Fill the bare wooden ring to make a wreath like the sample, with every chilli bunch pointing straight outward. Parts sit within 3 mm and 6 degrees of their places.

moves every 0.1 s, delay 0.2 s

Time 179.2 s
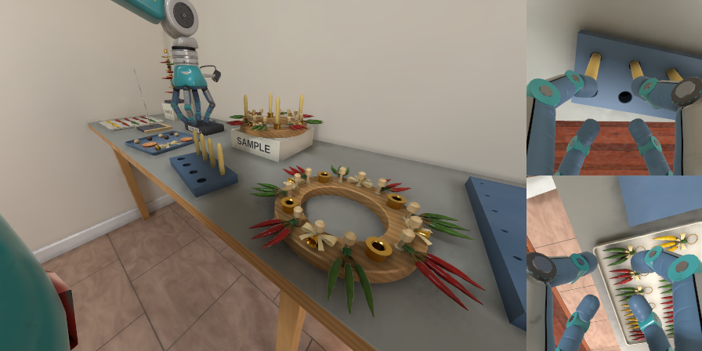C529 R605496230500600500598500481040t500473623i526500623m500527623r473500623e622450160 L450525379500600500599500511040t500527623i527500623m500473623r473500623e404446329 E538529

L499500501500499500500
hold
hold
hold
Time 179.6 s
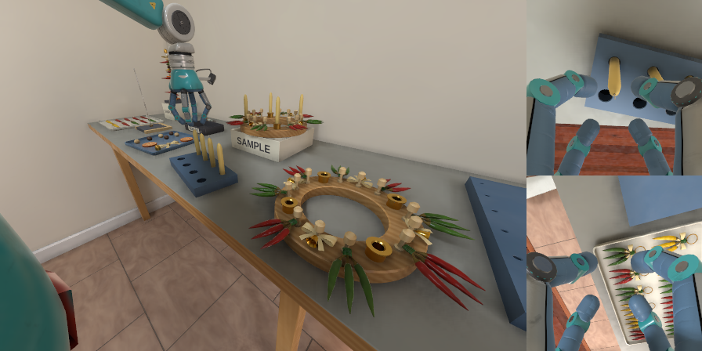C529 R605496230500600500598500481040t500473623i526500623m500527623r473500623e621450160 L448526381500600500599500513040t500527623i527500623m500473623r473500623e404447329 E538529

hold
L499504500t500495500i495500500m500505500r505500500e503498501
L499510500
L500514500t500495500i495500500r505500500
L500516500t500495500i495500500m500505500r505500500
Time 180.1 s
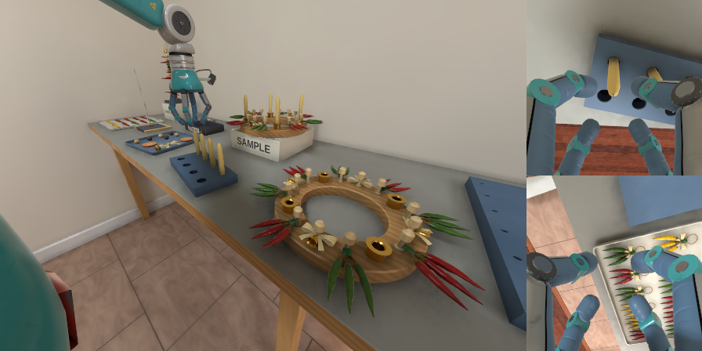C529 R605497230500600500598500481040t500473623i526500623m500527623r473500623e621450160 L448529381500600500599500513033t500523623i524500623m500476623r476500623e405447330 E538529

L500517500t500495500i495500500m500505500r505500500
L499517500t500495500i495500500m500505500r505500500
L499513499t500495500i495500500m500505500r505500500
L500507499t500495500i495500500m500505500r505500500
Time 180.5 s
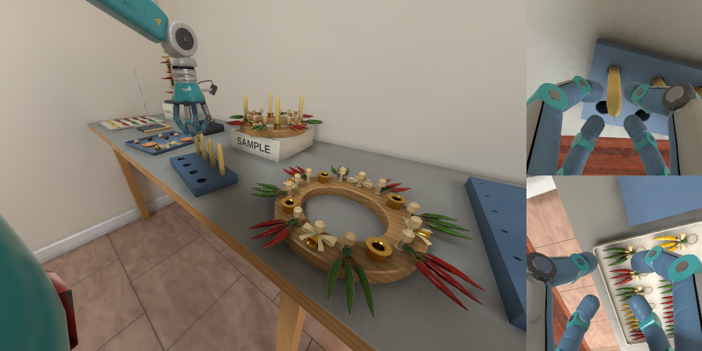C529 R605497230500600500598500481040t500473623i526500623m500527623r473500623e621450160 L448535381500600500599500513024t500518623i519500623m500481623r481500623e407449332 E538529

L500503499t500495500i494500500m500505500r505500500
Lt500495500i494500500m500505500r506500500
Lt500495500i494500500m500505500r506500500
Lt500499500i494500500m500501500r506500500
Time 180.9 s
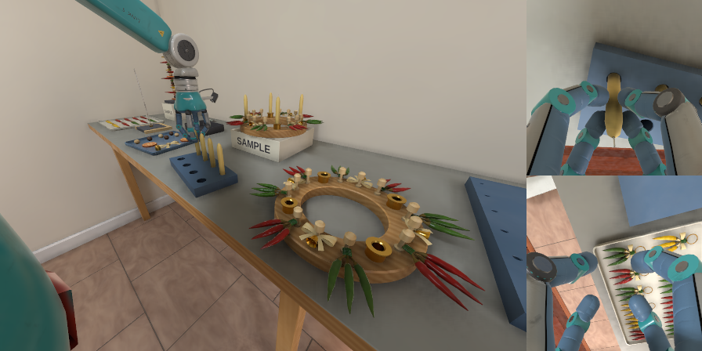C529 R605497230500600500598500481040t500473623i526500623m500527623r473500623e621450160 L448539381500600500599500513011t500511623i513500624m500486623r487500624e408450332 E538529

Lt500497498i495500497m500505497r505500497
Lt500494496i490500494m500511494r510500494
L499495500t500490494i486500490m500515491r514500490
L499476500t500491495i486500492m500514492r514500492
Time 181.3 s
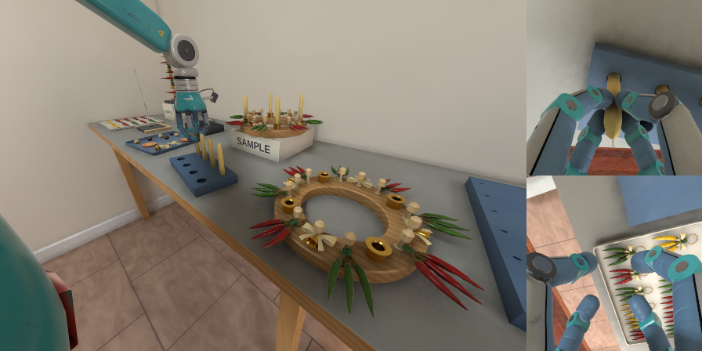C529 R605497230500600500598500481040t500473623i526500623m500527623r473500623e621450160 L448539381500600500599500513009t500510623i511500624m500488623r489500624e408450332 E538529

L502457499
L515457494500495500500m500513493r513500493
L529467489500489500500
L543479485500485500500e520487505
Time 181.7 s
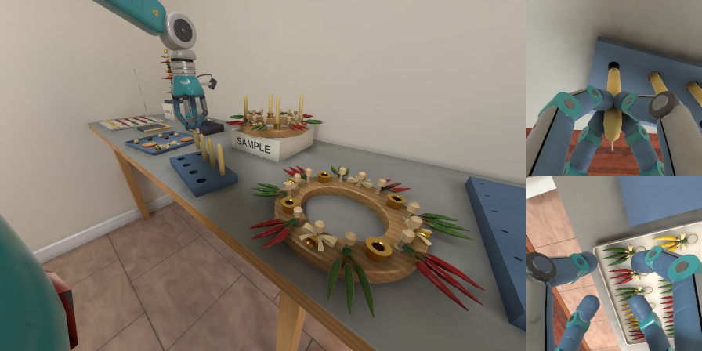C529 R605497230500600500598500481040t500473623i526500623m500527623r473500623e622450160 L452524380500600500598500518008t500509623i510500623m500488623r489500623e406446330 E538529

L552488482500482501500e530487508
L554493478500480501500e533489509
L553496474500479500500e533491508
L552497472500479499500e534491506
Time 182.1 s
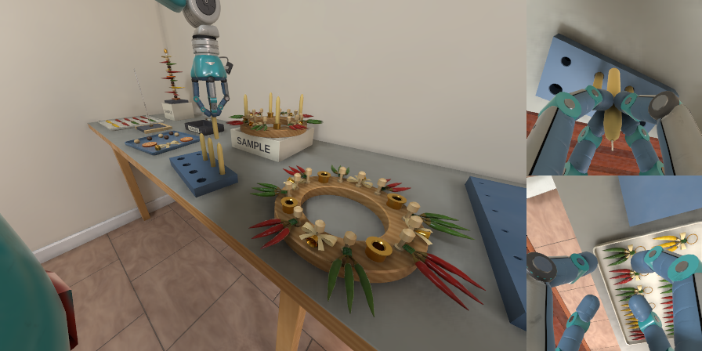C529 R605496230500600500598500481040t500473623i526500623m500527623r473500623e621450160 L471519373499600500591501540008t500509623i510500623m500488623r489500623e417441333 E538529

L551498470500479500500
L551498470500479500500
L550498469500479500500
L550498468500479500500
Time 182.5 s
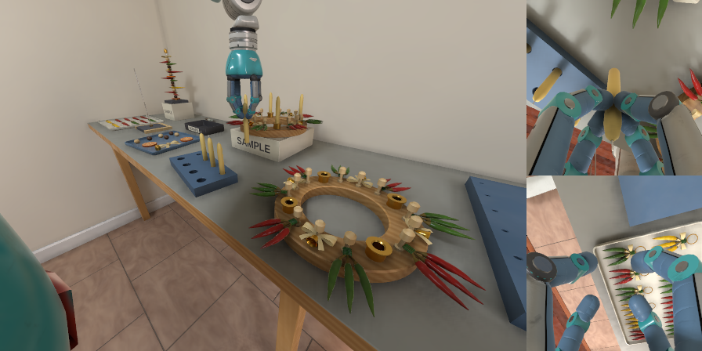C529 R605496230500600500598500481040t500473623i526500623m500527623r473500623e621450160 L494519360499600500575501567008t500509623i510500623m500488623r489500623e433437335 E538529

L550498468501479500500e546491495
L549498467501479500500
L548498467500479499500
L548498467500479499500
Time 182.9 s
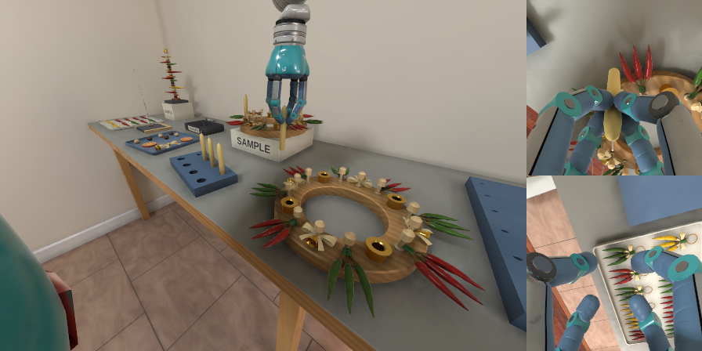C529 R606497230500600500598500481040t500473623i526500623m500527623r473500623e621450160 L516519346499600500550500586008t500509623i510500623m500488623r489500623e453434333 E538529

L548498466500479500500
L549498465500479500500
L548499466500479500500
L546502468501480499500
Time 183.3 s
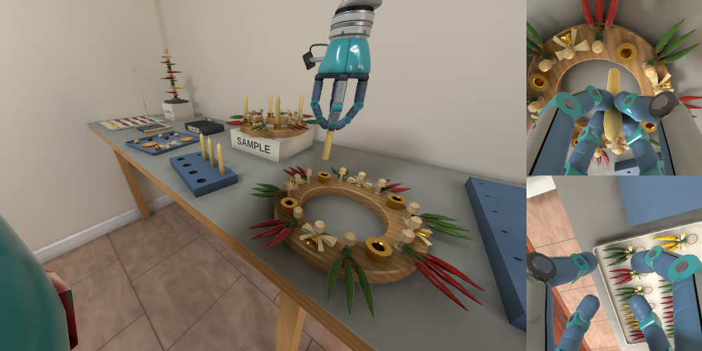C529 R605497230500600500598500481040t500473623i526500623m500527623r473500623e621450160 L538518331499600500521501598008t500509623i510500623m500488623r489500623e473434326 E538529

L542504470501482499500e541507474
L535507474500485500500
L527510480500488500500
L516512488500492499500
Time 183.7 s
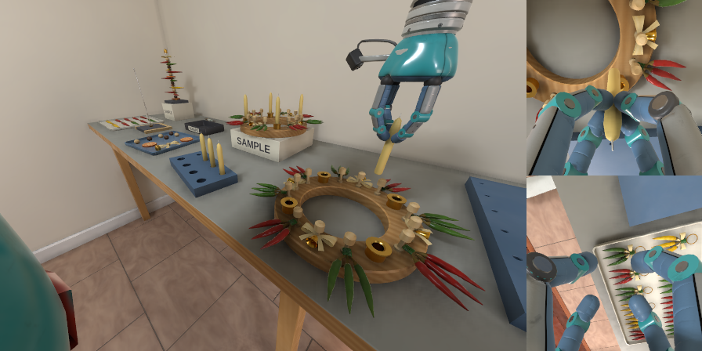C529 R605497230500600500598500481040t500473623i526500623m500527623r473500623e621450160 L556520318499600500494500600008t500509623i510500623m500488623r489500623e490438315 E538529

L507511494
L502506498500499500500
L500501499
hold
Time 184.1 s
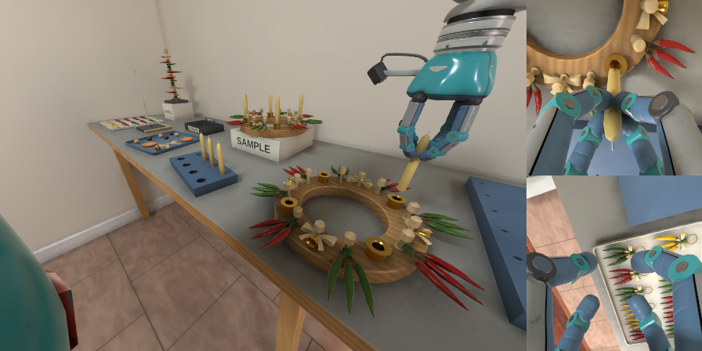C529 R605496230500600500598500481040t500473623i526500623m500527623r473500623e621450160 L561525315500600500486500599008t500509623i510500623m500488623r489500623e495442312 E538529

hold
L499503501
L499507501
L500509501
L500508500
